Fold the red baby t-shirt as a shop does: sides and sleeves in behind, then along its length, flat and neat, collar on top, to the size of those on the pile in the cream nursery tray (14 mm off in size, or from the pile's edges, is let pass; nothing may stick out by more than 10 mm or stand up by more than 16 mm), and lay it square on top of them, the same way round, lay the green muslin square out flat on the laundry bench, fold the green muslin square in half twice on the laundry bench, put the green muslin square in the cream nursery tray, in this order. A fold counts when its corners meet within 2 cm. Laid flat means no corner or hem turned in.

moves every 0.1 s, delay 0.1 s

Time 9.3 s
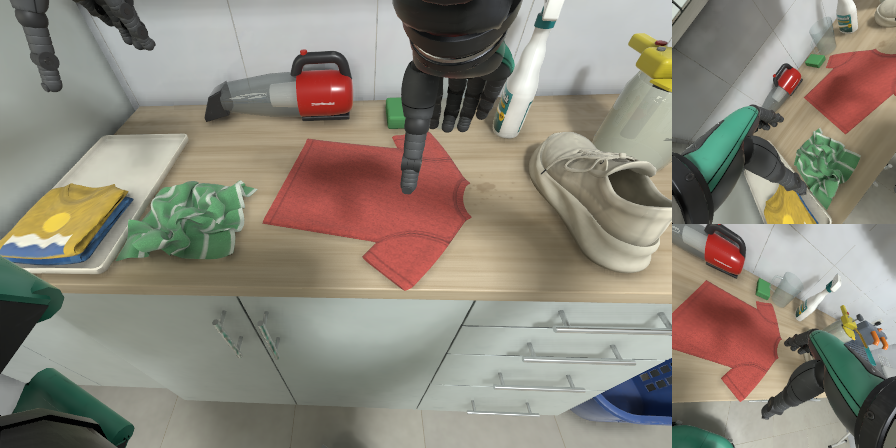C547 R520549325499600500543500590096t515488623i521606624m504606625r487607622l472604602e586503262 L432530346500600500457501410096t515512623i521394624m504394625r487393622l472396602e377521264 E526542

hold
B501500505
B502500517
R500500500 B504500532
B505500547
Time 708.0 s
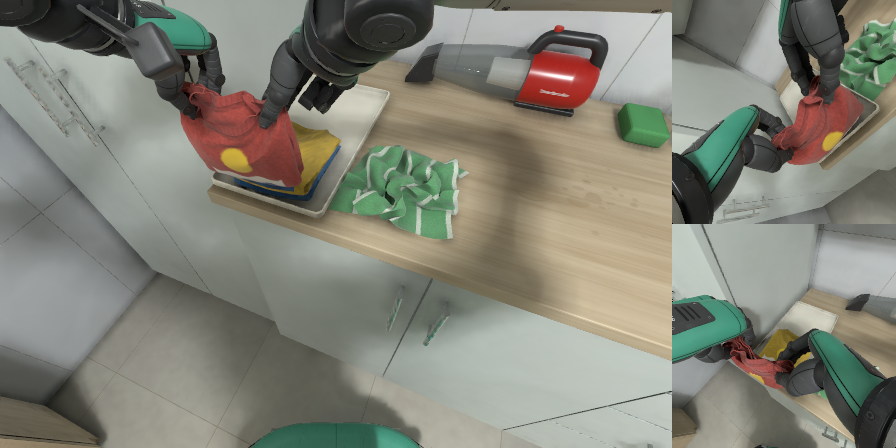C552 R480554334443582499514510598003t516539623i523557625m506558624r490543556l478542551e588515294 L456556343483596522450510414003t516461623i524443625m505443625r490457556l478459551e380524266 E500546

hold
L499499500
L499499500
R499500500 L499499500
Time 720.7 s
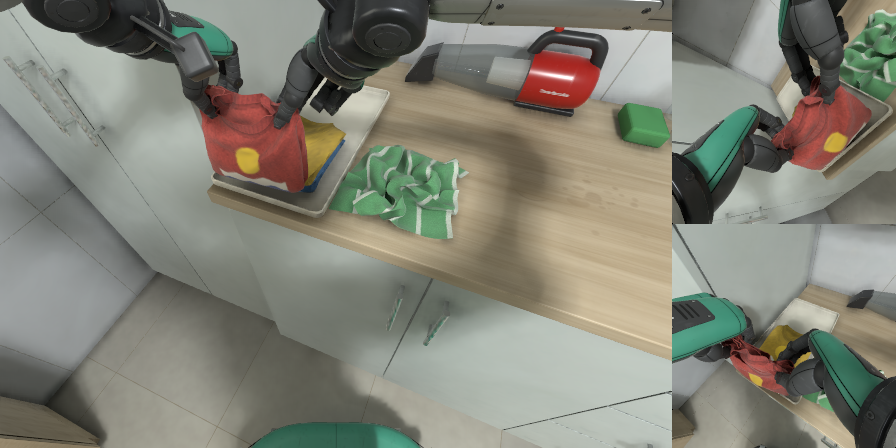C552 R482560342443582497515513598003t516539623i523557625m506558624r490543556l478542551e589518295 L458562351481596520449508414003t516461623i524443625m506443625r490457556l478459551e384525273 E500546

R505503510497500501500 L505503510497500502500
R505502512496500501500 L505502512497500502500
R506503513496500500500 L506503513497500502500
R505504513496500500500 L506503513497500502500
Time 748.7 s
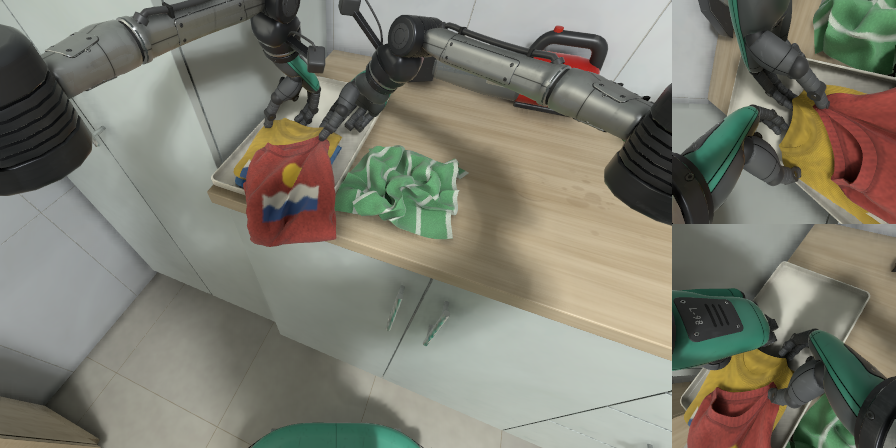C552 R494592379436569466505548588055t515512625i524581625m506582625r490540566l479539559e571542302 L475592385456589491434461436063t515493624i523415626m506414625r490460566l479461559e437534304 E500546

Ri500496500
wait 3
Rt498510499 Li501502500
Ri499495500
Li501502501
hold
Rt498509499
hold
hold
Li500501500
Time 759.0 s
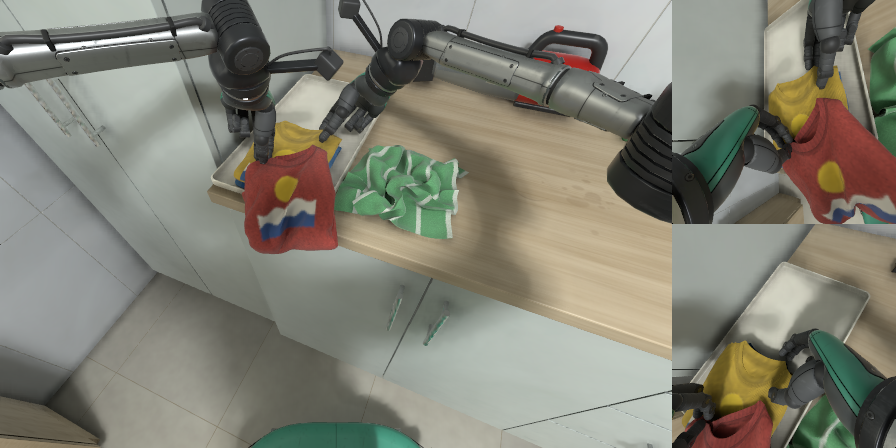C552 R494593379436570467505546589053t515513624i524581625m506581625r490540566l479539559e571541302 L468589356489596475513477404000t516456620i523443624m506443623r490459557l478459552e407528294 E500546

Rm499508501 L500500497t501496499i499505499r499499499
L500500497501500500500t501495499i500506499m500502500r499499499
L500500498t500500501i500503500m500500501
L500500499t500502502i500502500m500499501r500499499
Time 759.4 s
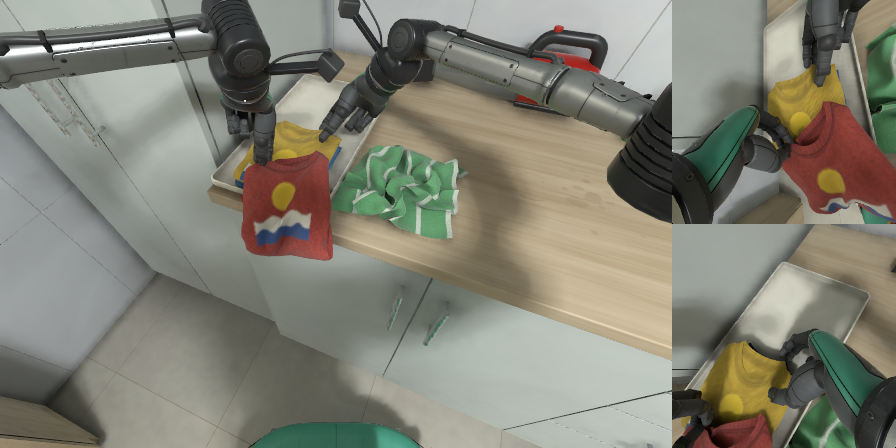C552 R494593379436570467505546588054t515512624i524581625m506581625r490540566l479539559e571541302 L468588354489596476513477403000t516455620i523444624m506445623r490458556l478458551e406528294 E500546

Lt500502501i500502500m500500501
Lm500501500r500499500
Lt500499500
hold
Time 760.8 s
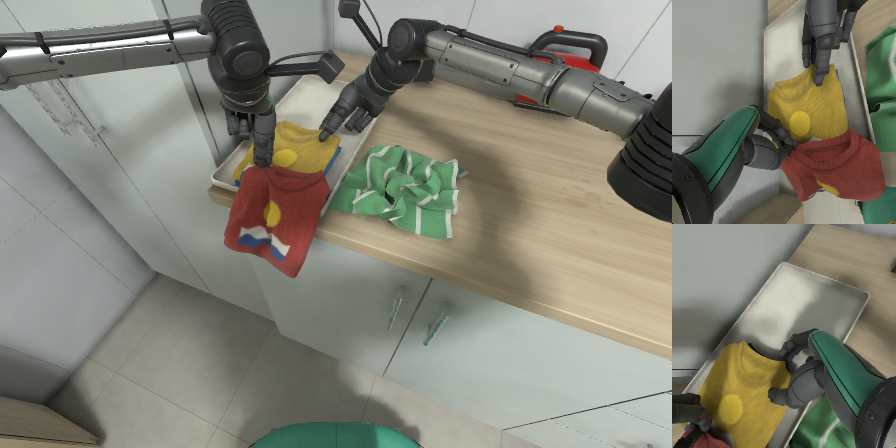C552 R494593379436570467505546588054t515512624i524581625m506581626r490540566l479539559e571541302 L469588354489596476513478403000t515456622i523447624m506447623r490457556l478458551e406528294 E500546

L500501502
hold
hold
Rm499508501
R500503500502501499500t499500500i500501500m499509500 L500501501500503499500
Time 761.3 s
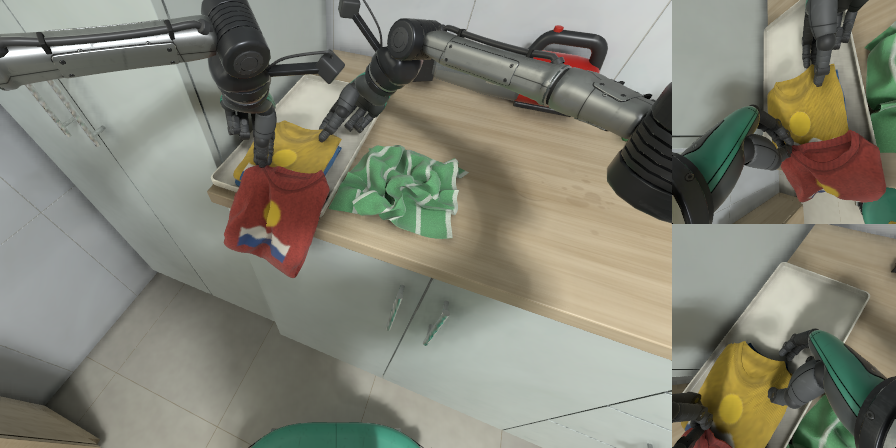C552 R494593379436570467505546588054t515512624i524581625m506581626r490540566l479539559e571541302 L469588354489596476513478403000t515456622i523447624m506447623r490457556l478458551e406528294 E500546

R501502501504501499500t499499500i500502500 L500500501499507498500
R501501501505502499500m499509500 L499500500499509497500e492498495
R501500501506502499500i500501500 L500500500499511496500
R501499501506501499500m500506501 L500500500498512495500
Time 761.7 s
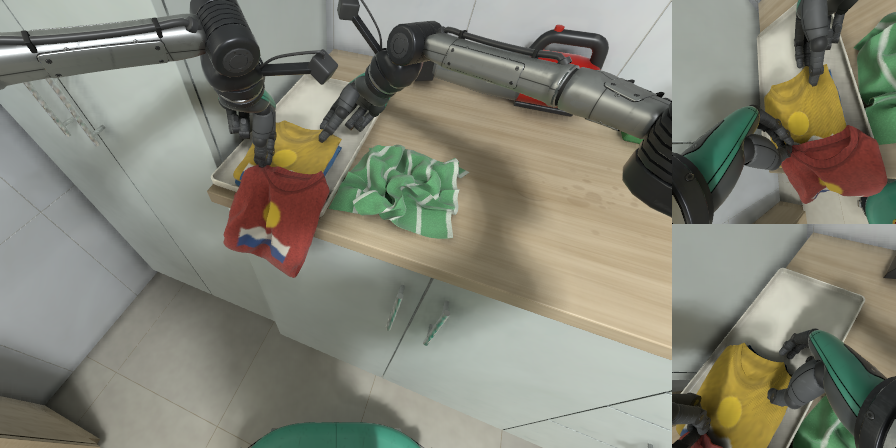C552 R495593380437573474508540591059t515510624i524583625m506586625r490540566l479539559e574540301 L469588354490597476502476403000t515456622i523447624m506447623r490457556l478458551e404528293 E500546

R500498500506501499500i500499500m501500500 L500500500498513495500
R500498499507501498500t500504500 L500500500498513495500t501495499i500503499m499503500
R500498499507500498500t500510500i500496500m500494499r500501498l500500498 L500499500498514495500t500504502i501499501m500499502r500503510l501503509
R499498499507500499500t500516499i500493500m500492499r500500497l501500497 L499499500498514495500t500501502i501502501m500502502
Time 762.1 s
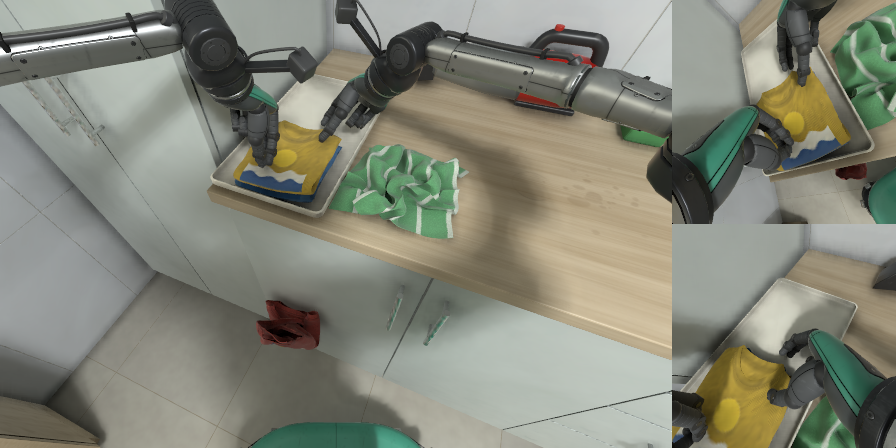C552 R495592380438576482510531595059t516510624i524582625m506587625r490540566l479539559e578539300 L469588354492597475481474405000t515456623i523447625m506447624r490457556l478458551e401529290 E500546

R499498499507501499500t500516498i500493499m500493499 L499500501498513495500t500503501i500499500m500499500
R500499498508501498500t500516497i499493499m500492499r500500497l501501497e507493498 L500500501499512495500t501493498i499504498m500504498r500500501l500500501
R500499498509500498500t498493500i500503500m500498501r500500502l500500502 L500500500499511496500t501484494i498508497m499508496r500500497l501500497
Rt497488501m500500501r500500502 L500500500499507498500t502481492i498510497m499510496
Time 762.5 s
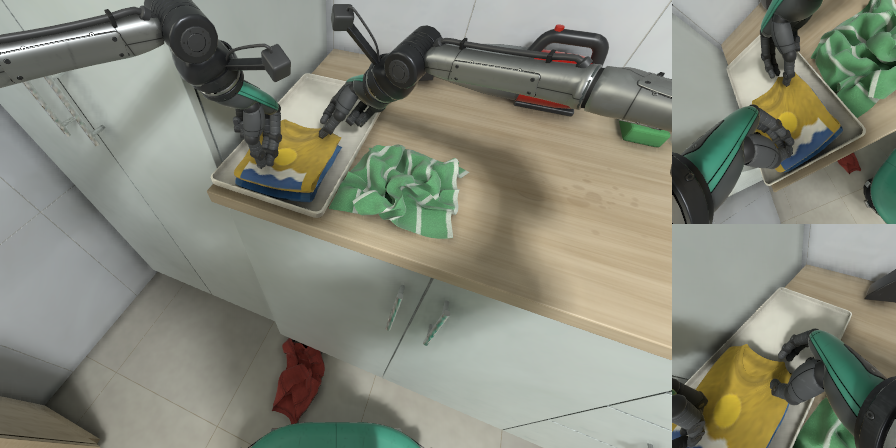C552 R495591380440579491511520597035t517526623i523575625m506578624r490540562l479540556e581537300 L469588354494597475461474412000t515457624i524448625m506448624r490460565l479461559e399531289 E500546

R499500499502500500500t496484502r500500503l500499504 L500500500t501491497i499505499m500505499r500500497l501499497
Rt497489501r500500502 Lt500499500i499501500m501500500r500500497l501500497
Rt497493500l500500501
R500500500 Li499502499m500501499r500499498l500499498
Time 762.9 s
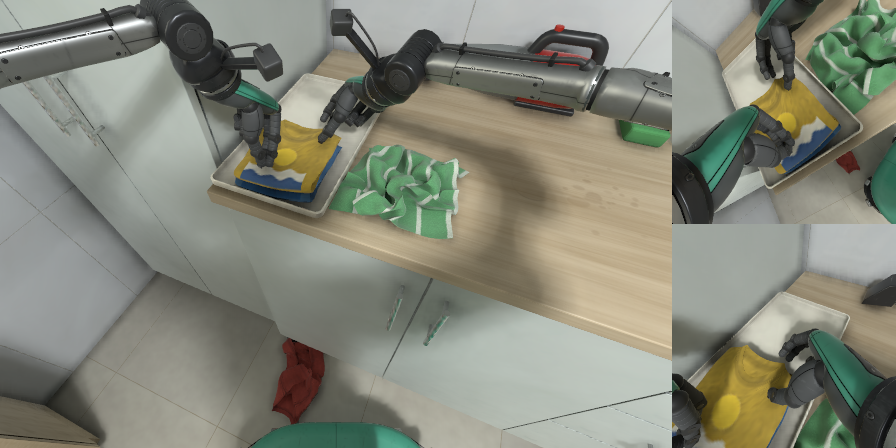C552 R495591380440580494511516598053t515511625i523579625m506579625r490540566l479539560e582536299 L469588354494596474457474414000t515457624i524448626m506449625r490460561l479461555e398532288 E500546

Rt498499500 Li500502499m499501500
Rt498501500
R500500499502500500500t498502500 Lm500502499r500499500l500500501
R500501499503500500500t498503500
R500501499t498504500 Lr500500501
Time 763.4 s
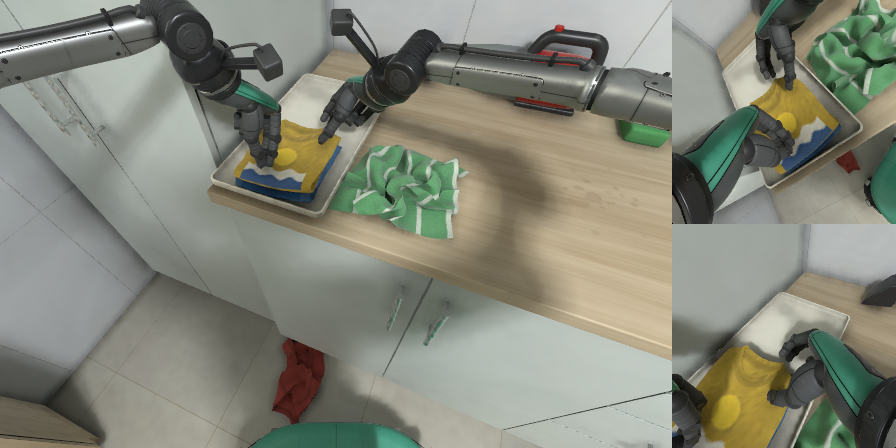C552 R495591380440580494511515598055t515509625i523579625m506579625r490540566l479539560e582536299 L469588354494596474457474414000t515457624i524448625m506449625r490459559l479460554e398532288 E500546

R500501500501500500500t498505499
Rt498505499
Rt499506499
Rt500508500i500496500m500497500r500500499l500500499
Rt501514499i500493500m500493499r500500497l500500497
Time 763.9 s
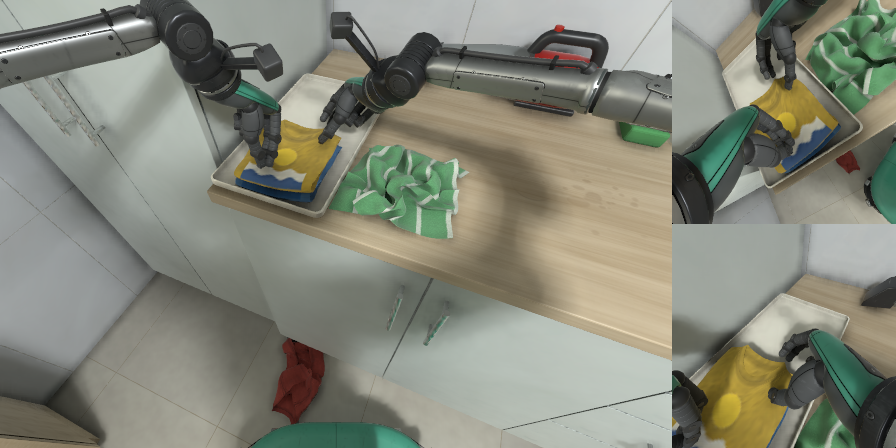C552 R495591379440580496511514598052t515512624i523579625m506579625r490540566l479539560e583536299 L469588354494596474457474414000t515457624i524448625m506449625r490459560l479460555e398532288 E500546

R500501500501500500500t501514498i500492499m500491498l501500497
R500501500503500499500t500508499m500493499r500500497
R500502499503500499500i500497500m500494499r500500497l501501497
R500502499502500500500t498500501
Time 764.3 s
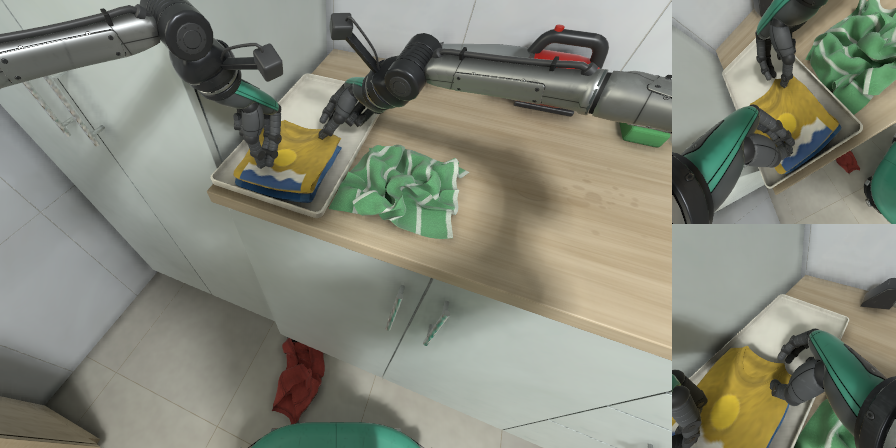C552 R495591379440580497511512599034t517524623i523571625m506574625r491540563l479539557e583536299 L469588354494596474457474414000t515457624i524448625m506449625r490459560l479460555e398532288 E500546

Rt498499501m500496500r499500497
Rr499501499l500501499
Ri500499500m500497500l500500501
Rr500501501
Rt498500500r500500502l500499502 Lm500501500
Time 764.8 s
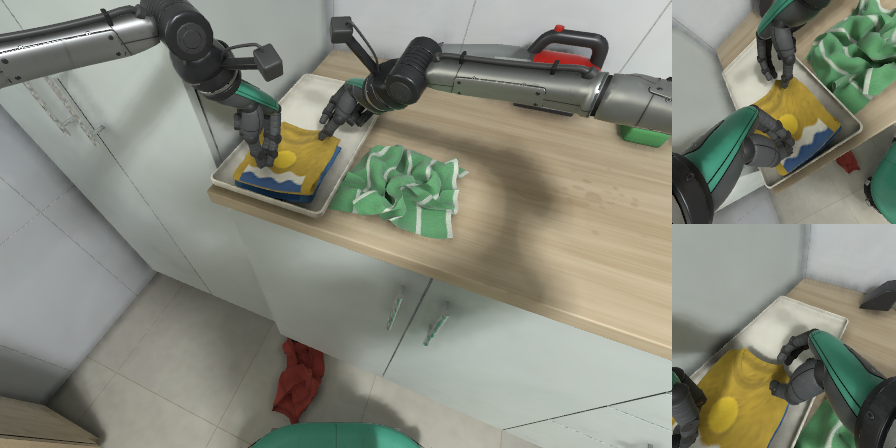C552 R495591379440580498511510599033t517522624i523570625m506571625r490541560l479540555e583536299 L469588354494596474457474414000t515457624i524448625m506449625r490459560l479460555e398532288 E500546

R500500500499500499500t498499500m500499500 L500499500
R502497499494502496500t498497500i500503500m500502500r500500502l500500502 L500496499501501500500t500500499i499500500m500499500r500500502l500500501
R503493498489503494500i500504500m500503500r500500502l500500502 L500493498t500503500i500498500m500497500r500500503l500501502
R503491497489503494500t499492500i500510500m500510500r500499503 L500491497502500499500t500507500i500494500m500493500r500500504l500501504
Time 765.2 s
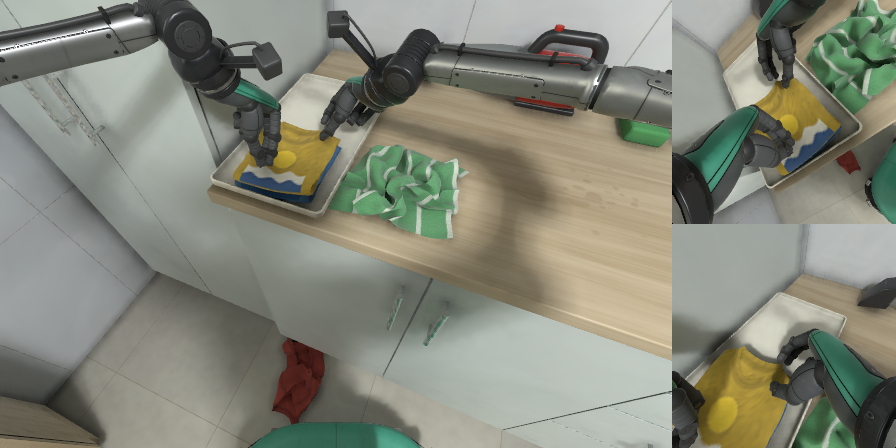C552 R496590379443582494514516598035t516521624i523571625m506571625r490541563l478540557e582535299 L469587354493597475456475414000t515458624i524448625m506448625r490459561l479460555e398532288 E500546

R504493496491502495500t499498500i500504500m500504500r500500502l500500502 L499490496502500499500t500505501i500496500m500496500r500500502
R505498496491502496500t500494500i500507500m500507500r500500502 L499489495502501499500t500507500i500493500m500493500r500500502
R505501497490502497500t500498500i500502500m500502500 L499489494503501499500t500504500i500497500m500497500r500500502
R505504497488502499500t500492500i500508500m500507500l501499501 L499488492503501498500t500507500i500493500m500493500
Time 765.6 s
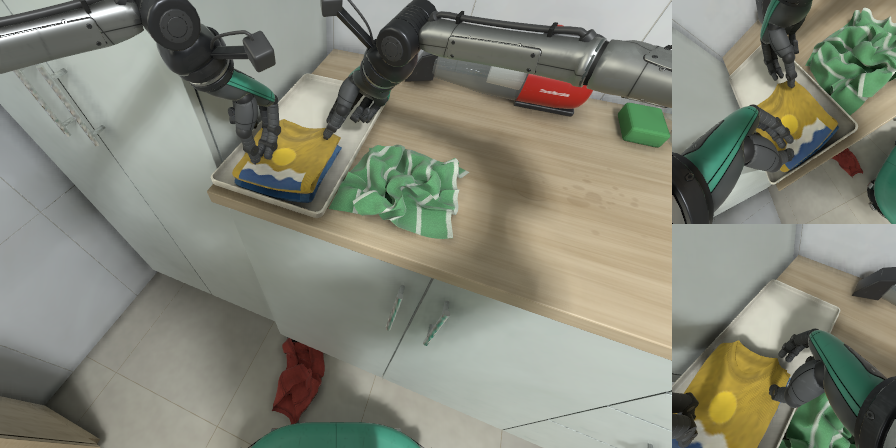C552 R497589377448584484519530594048t515515624i523579625m507579625r490540565l478540559e579533300 L468583352495597478455478413008t515464624i524442625m506441625r490459565l478461559e396531286 E500546

R505506497486501500500t500498500i500502500m500502500 L498487491502501498500t500503500i500497500m500498500r500501501
R503505497487501500500t500493500i500506500m500506500 L498487490502499499500t500507500i500493500m500494500
R502505497490501501500t500494500i500506500m500506500 L498486489502497499500t500503500i500497500m500497500
R501503498494500501500t500494500 L498485485501495499500t500507500i500493500m500493500
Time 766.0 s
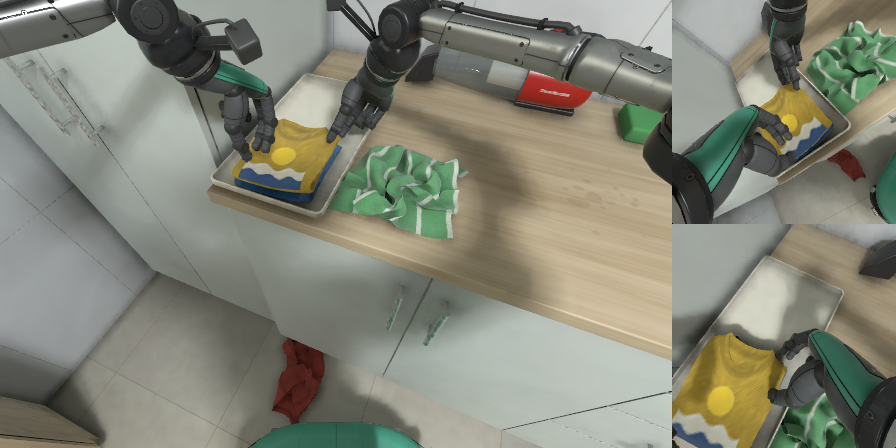C552 R499591375448579469520547586059t515510624i524584625m507584625r490540566l479539560e574534302 L468577348497598482455483412020t515470624i524436625m506436625r490460566l478461559e392529283 E500546

R500502498497500500500 L497484480500493499500t500503500i500498500m500497500
R499501497498500500500 L496484477500492498500t500507500i500493500m500493500
R499501497 L494484476500492498500t500503500i500498500m500498500
R499500497499500500500e500497500 L494485478500492499500t500507500i500493500m500493500
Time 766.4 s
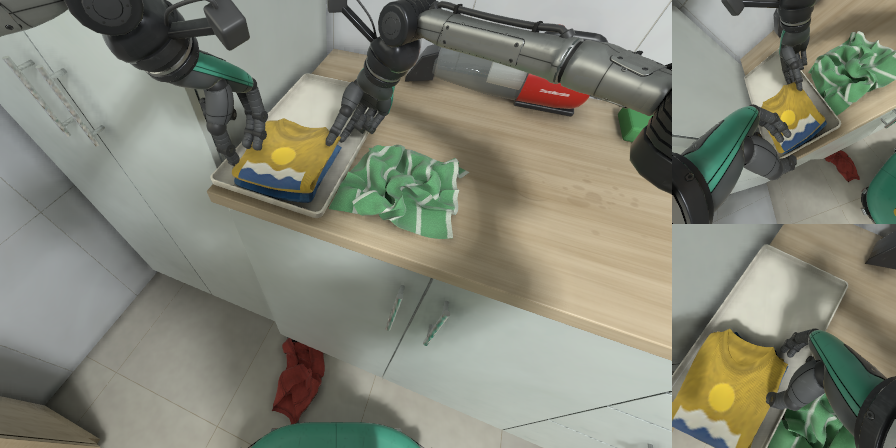C552 R499592374447577465520551583068t515505624i524589625m507588625r490540566l479539560e573535302 L466570340501599483464485408031t515476624i524430625m506430625r490460566l478461559e388528277 E500546

R499500496e501496500 L493487480500492499500t500503500i500498500m500498500
R498499496 L493489484501493499500t500507500i500493500m500493500
R497499495 L492491489501493498500t500503500i500498500m500498500
R497499494 L491491493502494498500t500505500i500495500m500495500
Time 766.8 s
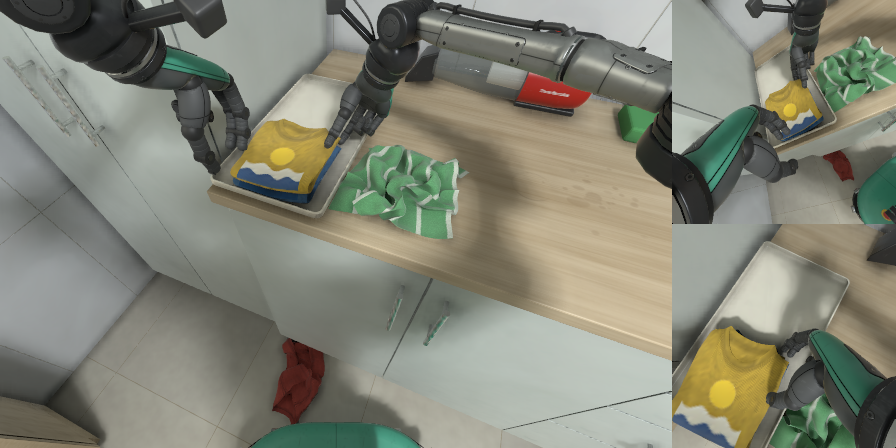C552 R498592372447577465520552583069t515505624i524590625m507589625r490540566l479539560e573534302 L463565332505599485475487404043t515482624i524424625m507424625r490460566l478461559e383526271 E500546

R498500495 L489492496502495498500t500502500i500498500m500498500
R499500496i500499500 L488493499502496498500t500503500i500497500m500497500
R500499498i500498500 L487494501502496498500t500502500i500498500m500498500
R500496500501499500500 L487495503502496499500i500498500
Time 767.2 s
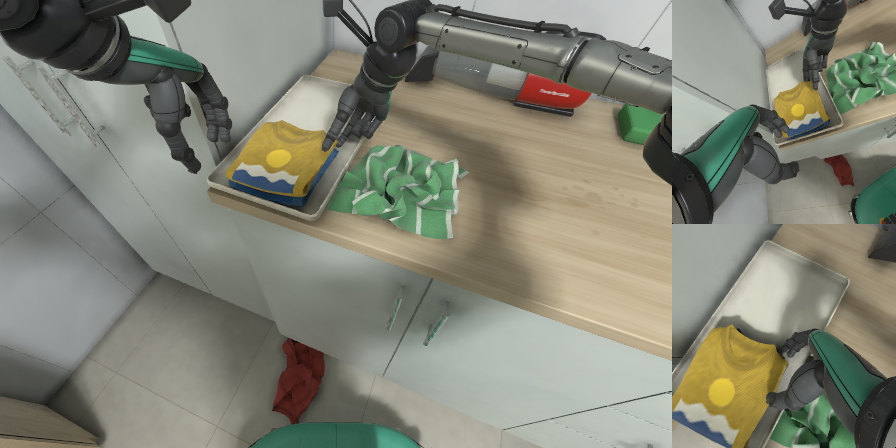C552 R498592371447577465520552583069t515505624i524590625m507589625r490540566l479539560e574534302 L459562331509599489482491402049t515485624i524421625m507421625r490460566l478461559e380526265 E500546

R500492501502499500500t500501500i500497500m500499500 L487496504502496499500t500502500i500498500m500498500
R502487503503500499500 L487497505502496498500
R503483504504500499500 L488498506502497498500
R504483501505499499500t500501500m500499500 L489498507502497499500i500499500
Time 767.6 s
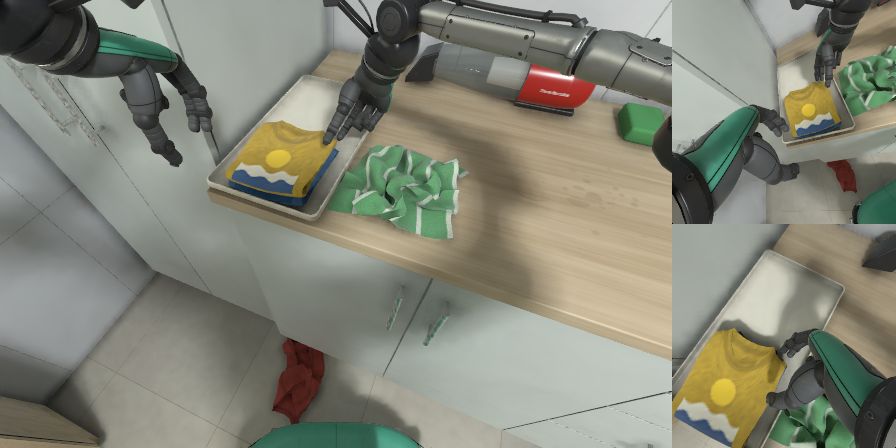C552 R498588372448579467520549585067t515505624i523587625m507588625r490540566l479539560e575533302 L453560333513599493488495401053t515487624i524419625m507419625r490460566l478461559e377527261 E500546

R507484497506499499500t500501500i500499500 L491498506502497500500
R509483495506498498500t500506500i500497500m500497500r500500499l500500499 L495499503
R510481493507498498500t500503500i500498500r500500501l500501500
R511479492508498498500t500505500i500497500m500497500r500500499e519484491 L500500500
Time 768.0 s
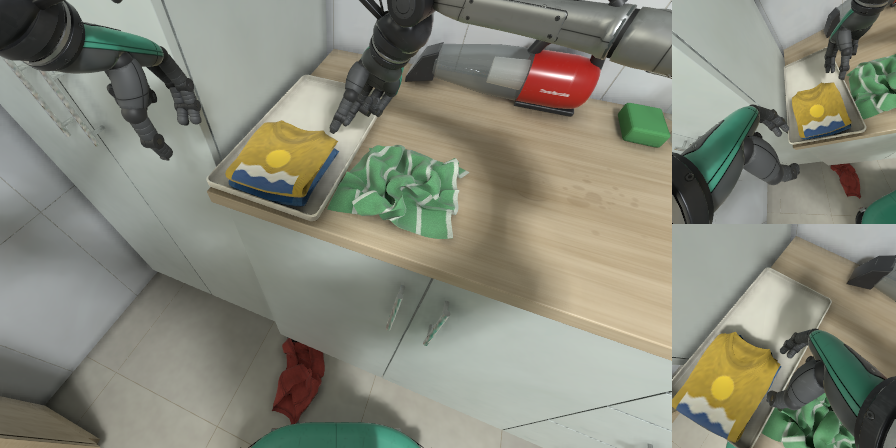C552 R501580371451583473519540590062t515508624i523585625m507586625r490540566l479539559e580529300 L450560335513599496491497400054t515488624i524418625m507419625r490460566l478461559e376527259 E500546

R512478492509497498500t500510500i500494500m500495500r500500497l500500498
R512479491509497497500t500502500i500499500m500499500r499500500l500499500
R513480489510497497500i500499500r500500501
R514481488510497497500m499500500l500500501
